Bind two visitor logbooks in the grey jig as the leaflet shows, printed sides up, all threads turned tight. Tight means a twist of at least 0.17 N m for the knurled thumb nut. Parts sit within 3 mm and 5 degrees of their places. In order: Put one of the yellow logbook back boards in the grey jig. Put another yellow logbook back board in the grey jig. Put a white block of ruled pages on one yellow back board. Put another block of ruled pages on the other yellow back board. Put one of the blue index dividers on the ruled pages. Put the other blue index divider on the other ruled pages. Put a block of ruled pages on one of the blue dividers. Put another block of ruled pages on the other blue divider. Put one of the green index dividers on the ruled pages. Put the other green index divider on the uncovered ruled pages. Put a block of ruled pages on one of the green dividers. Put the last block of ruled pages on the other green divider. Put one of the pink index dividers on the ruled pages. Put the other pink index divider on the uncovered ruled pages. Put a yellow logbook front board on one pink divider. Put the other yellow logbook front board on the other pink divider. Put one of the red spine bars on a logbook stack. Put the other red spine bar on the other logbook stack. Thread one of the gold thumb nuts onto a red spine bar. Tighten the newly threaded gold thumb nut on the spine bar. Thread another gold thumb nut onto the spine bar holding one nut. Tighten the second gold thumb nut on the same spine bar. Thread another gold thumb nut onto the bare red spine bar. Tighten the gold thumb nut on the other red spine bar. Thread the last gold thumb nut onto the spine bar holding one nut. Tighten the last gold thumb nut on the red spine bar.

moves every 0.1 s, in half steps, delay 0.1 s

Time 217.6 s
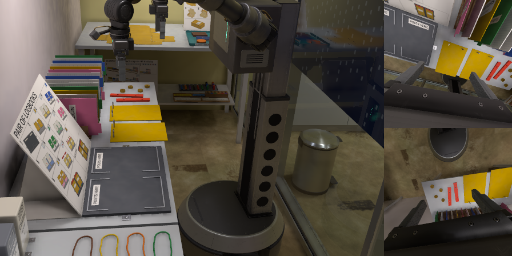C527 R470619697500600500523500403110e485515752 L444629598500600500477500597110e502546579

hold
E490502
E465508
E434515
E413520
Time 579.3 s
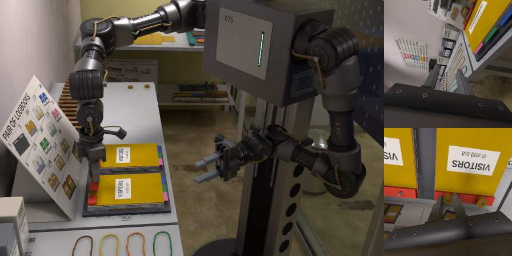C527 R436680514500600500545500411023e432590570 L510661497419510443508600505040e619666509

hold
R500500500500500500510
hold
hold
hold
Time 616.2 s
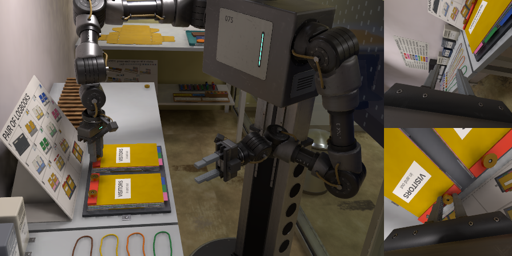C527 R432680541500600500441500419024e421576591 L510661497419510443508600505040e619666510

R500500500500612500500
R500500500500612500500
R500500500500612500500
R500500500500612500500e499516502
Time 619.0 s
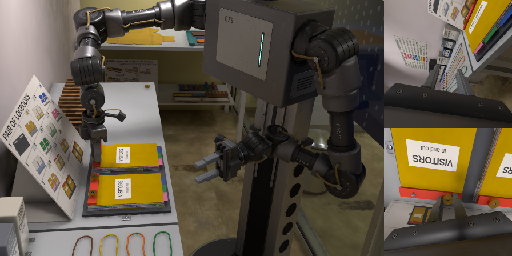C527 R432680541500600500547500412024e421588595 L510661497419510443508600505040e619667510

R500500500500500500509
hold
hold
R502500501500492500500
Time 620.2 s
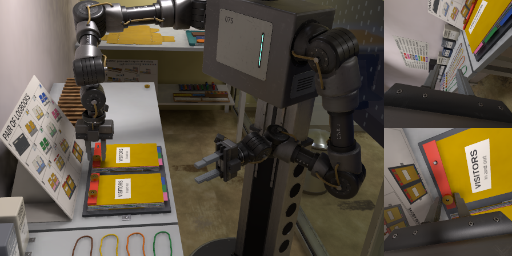C527 R432680541500600500596500528033e421581593 L510661497419510443508600505040e619667510

R500500500500388500500
R500498500500388500500
R500500500500390500500
R500500500500388500500e501474487
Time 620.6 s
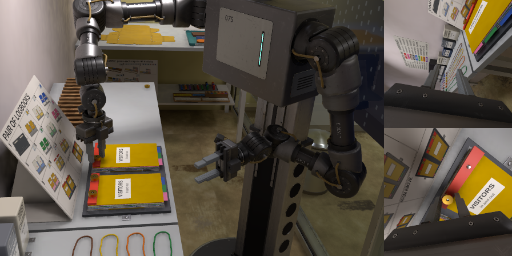C527 R432681541500600500544500590033e421577591 L510661497419510443508600505040e619666509

R500500500500388500500
R500498500500388500500e501494496
R500498500500388500500
R499500502500388500500e499506504
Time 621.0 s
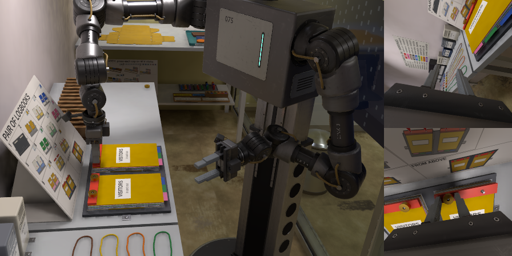C527 R432680541500600500464500593033e422574589 L510661497419510443508600505040e619667510

R500500500500388500500
R502502501500388500500e499506502
R501500498500386500500
R500500500500386500500e499504502
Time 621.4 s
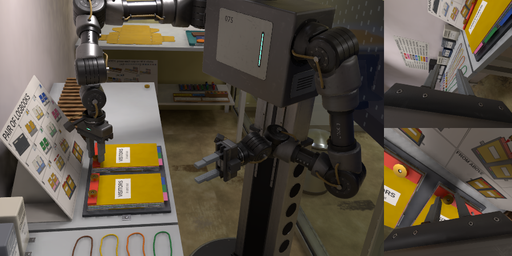C527 R432681541500600500407500536033e422574589 L510661497419510443508600505040e619667510

R500498500500390500500
R501500503500390500500e500498500
R500498500500386500500e499502502
R500500500500388500500
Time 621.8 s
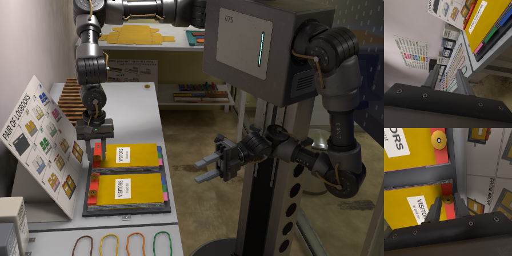C527 R432680541500600500410500456033e422574589 L510661497419510443508600505040e619667509

R500500500500388500500e499502502
R500500500500388500500
R500500500501390498500
R500498500500396500500
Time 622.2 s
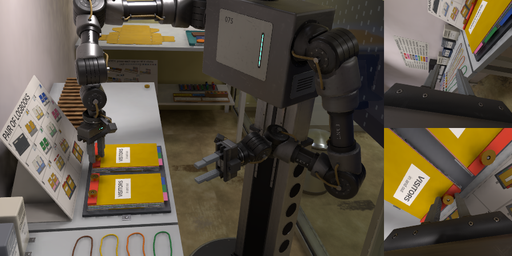C527 R432681541500600500471500404033e422573589 L510661497419510443508600505040e619667510

R500500500500432500500
R500500500
hold
R500500500500500500479
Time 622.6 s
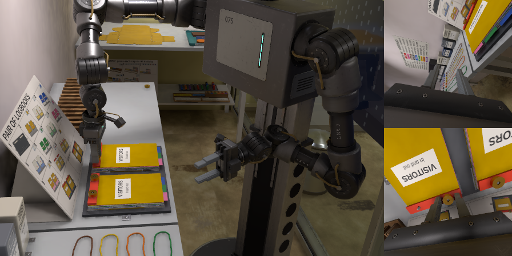C527 R432680541500600500501500400033e422572588 L510661497419510443508600505040e619667510

R500500500
hold
hold
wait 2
R500500500500508500500
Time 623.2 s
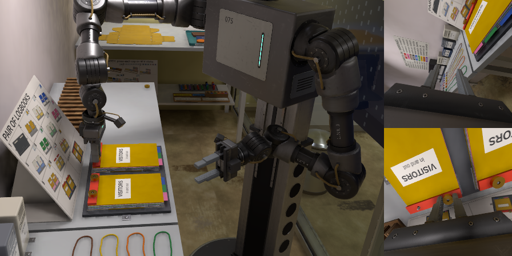C527 R432680541500600500501500400023e422572588 L510661497419510443508600505040e619667510

R500500500500546500500
R500500500500588500500
R500500500500608500500
R500500500500612500500
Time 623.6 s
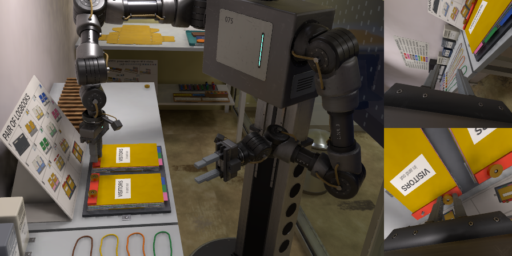C527 R432681541500600500459500409023e422575590 L510661497419510443508600505040e619667510

R500500500500612500500
R500500500500610500500
R500500500500612500500
R500500500500612500500
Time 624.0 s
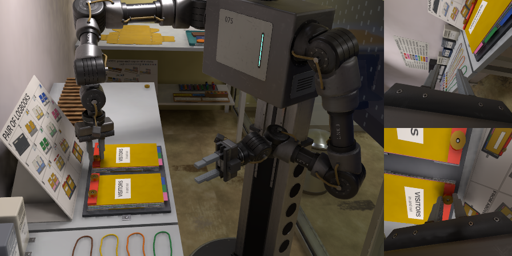C527 R432681541500600500405500468023e421580592 L510661497419510443508600505040e619667510

R502500501500614500500e499516508
R502500501500612500500
R502500501500612500500
R502500501500614500500
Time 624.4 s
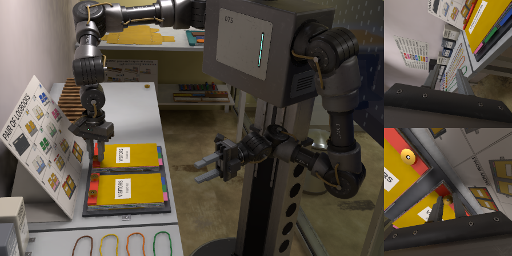C527 R432681541500600500412500548023e421584594 L510661497419510443508600505040e619667509

R502500501500612500500
R502500501500612500500e500514504
R502500501500612500500e500498500
R502500501500612500500
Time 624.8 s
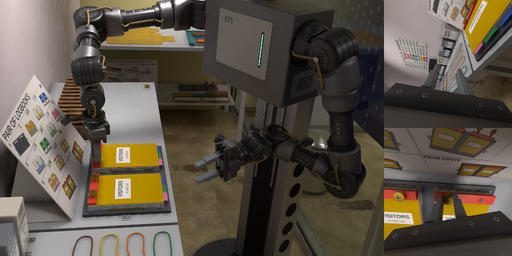C527 R432681541500600500477500597023e421587595 L510661497419510443508600505040e619667509

R502500501500612500500e501504498
R500500500500612500500e500494494
R500500500500612500500
R500500500500612500500e500504500
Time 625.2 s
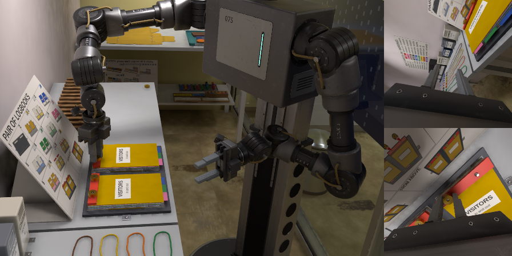C527 R432681541500600500564500577023e421587595 L510661497419510443508600505040e619667509

R500500500500614500500e500498500
R500500500500612500500
R500500500500612500500e500498500
R500500500500612500500e500490496
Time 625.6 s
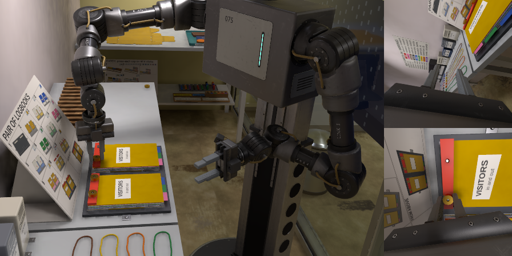C527 R432681541500600500599500515023e421587595 L510661497419510443508600505040e619667509

R500500500500614500500
R500500500500612500500
R500500500500612500500e501514503
R500500500500606500500e500498500
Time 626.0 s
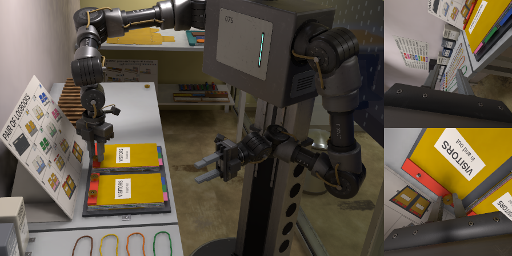C527 R432681541500600500578500438023e421589596 L510661497419510443508600505040e619667509

R500500500500568500500
hold
hold
hold
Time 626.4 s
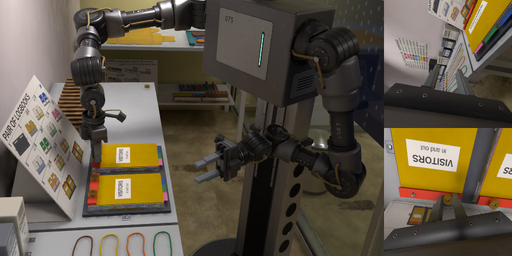C527 R432681541500600500547500412023e421588596 L510661497419510443508600505040e619666509

R500500500500500500510
hold
hold
hold
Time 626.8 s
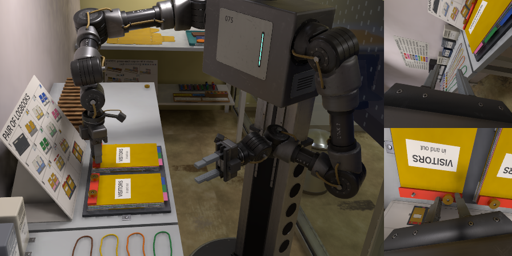C527 R432681541500600500547500412033e421588596 L510661497419510443508600505040e619666509

R500500500500476500500
R500500500500432500500e499484497
R500498500500400500500
R501498498500390500500
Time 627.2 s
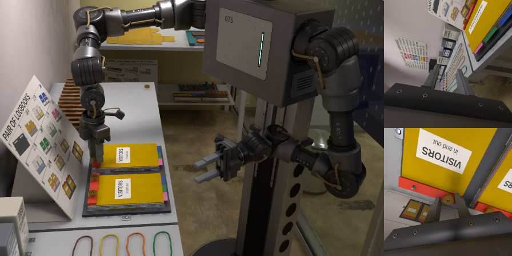C527 R432681541500600500580500439033e421586595 L510661497419510443508600505040e619667509

R501500498500388500500e500478494
R502500501500388500500
R500498500500388500500
R500500500500388500500e500480494
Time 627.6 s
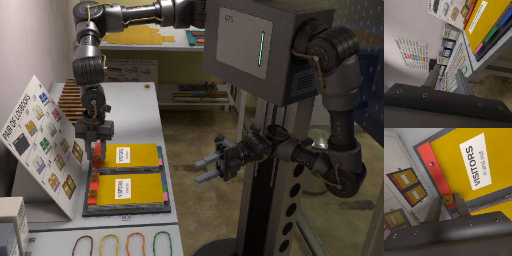C527 R432681541500600500599500517033e421582593 L510661497419510443508600505040e619666509

R500500500500386500500
R500500500500388500500e503476488
R500498500500388500500
R500500500500388500500
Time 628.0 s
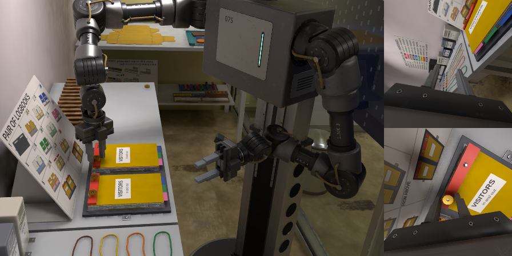C527 R432681541500600500554500584033e421577591 L510661497419510443508600505040e619666509

R500500500500388500500e503478488
R500498500500388500500e500488496
R500500500500388500500
R500500500500388500500e499504502
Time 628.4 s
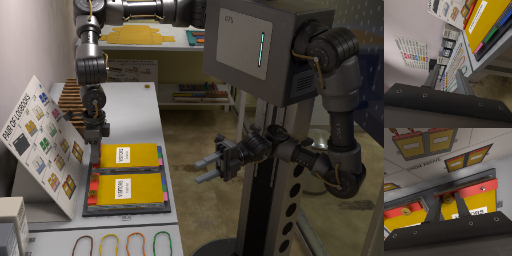C527 R432681541500600500475500597033e422575589 L510661497419510443508600505040e619667509

R500498500500386500500
R501500503500390500500e499500502
R500500500500390500500e499504502
R500502500500388500500
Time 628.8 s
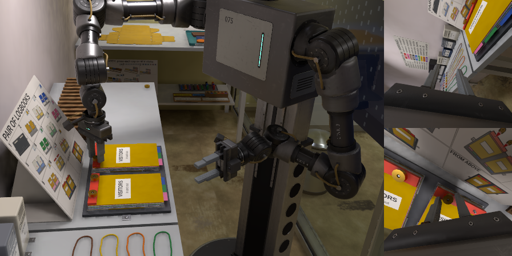C527 R432681541500600500411500546033e422575589 L510661497419510443508600506040e619667510

R500500500500388500500e497500501
R500498500500386500500
R500500500500388500500e499504502
R500500500500388500500
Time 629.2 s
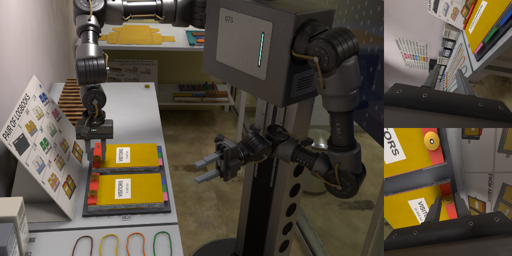C527 R432681541500600500406500465033e422574589 L510661497419510443508600505040e619667509

R502500501500390500500e500500500
R500498500500388500500e500502500 Le499500502
R500500500500386500500
R500500500500390500500
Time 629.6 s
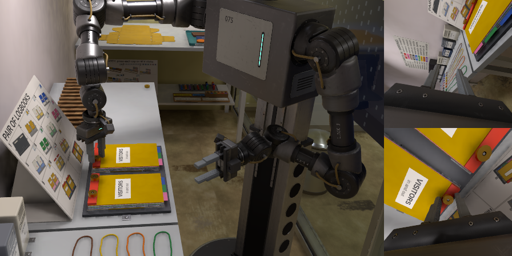C527 R432681541500600500462500408033e422574589 L510661497419510443508600505040e619667510

R500500500500414500500
R500500500502456501500
hold
hold
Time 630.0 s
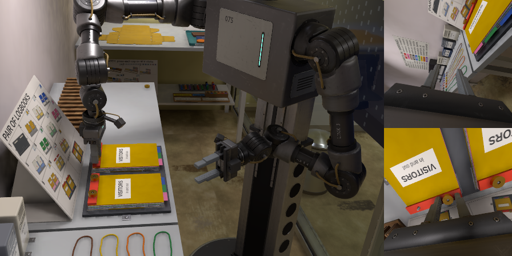C527 R432681541500600500501500400033e422572587 L510661497419510443508600505040e619667509

R500500500500500500479
hold
hold
hold
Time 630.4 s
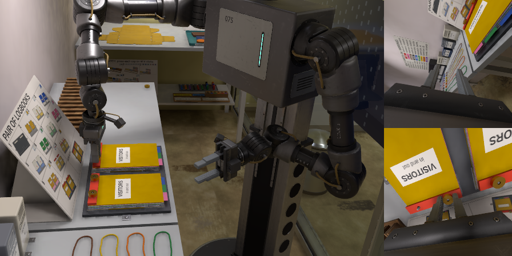C527 R432681541500600500501500400023e422572587 L510661497419510443508600505040e619667509

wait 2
R500500500500526500500
R500500500500570500500
R500500500498600499500
R500500500498610499500
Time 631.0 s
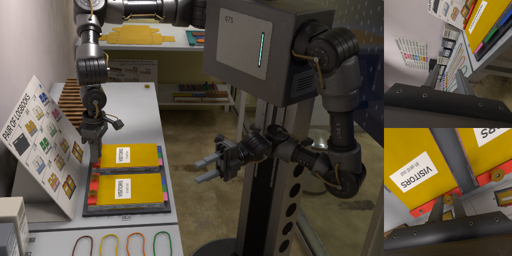C527 R432681541500600500468500405023e422575589 L510661497419510443508600505040e619667509

R500500500500614500500
R500500500500612500500
R500500500500612500500e497518512
R500500500500612500500
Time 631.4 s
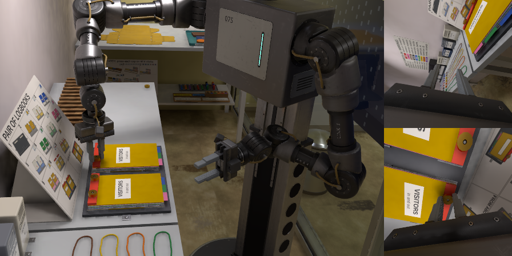C527 R432681541500600500409500459023e421580592 L510661497419510443508600505040e619667509

R502500501500612500500
R502500501500612500500
R502500501500614500500e500516506
R500500500500612500500
